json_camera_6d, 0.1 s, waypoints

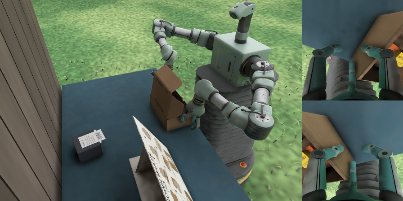R 95 -54 1389, -5 89 45, 63 -32 71, 52, tips 0 -34 146, 30 17 147, -29 18 146. L 204 117 1160, -15 73 66, -98 -22 2, 53, tips 0 34 147, 30 -18 146, -29 -19 146. Base. Camera 853, -3 -79 -61
{"right": {"position": [0.095, -0.054, 1.389], "rotation": [-0.775, -0.318, 0.546, 0.630, -0.322, 0.707], "gripper": 0.052, "thumb": [0.000, -0.034, 0.146], "index": [0.030, 0.017, 0.147], "middle": [-0.029, 0.018, 0.146]}, "left": {"position": [0.204, 0.117, 1.160], "rotation": [-0.157, 0.645, -0.747, -0.976, -0.219, 0.016], "gripper": 0.053, "thumb": [0.000, 0.034, 0.147], "index": [0.030, -0.018, 0.146], "middle": [-0.029, -0.019, 0.146]}, "base": [0.000, 0.000, 0.000]}

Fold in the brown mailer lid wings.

{"right": {"position": [0.046, -0.059, 1.399], "rotation": [-0.781, -0.311, 0.542, 0.622, -0.316, 0.716], "gripper": 0.053, "thumb": [0.000, -0.034, 0.146], "index": [0.030, 0.017, 0.147], "middle": [-0.030, 0.017, 0.147]}, "left": {"position": [0.148, 0.111, 1.170], "rotation": [-0.153, 0.649, -0.745, -0.976, -0.216, 0.012], "gripper": 0.053, "thumb": [0.000, 0.034, 0.146], "index": [0.030, -0.018, 0.146], "middle": [-0.030, -0.017, 0.146]}, "base": [0.000, 0.000, -0.001]}
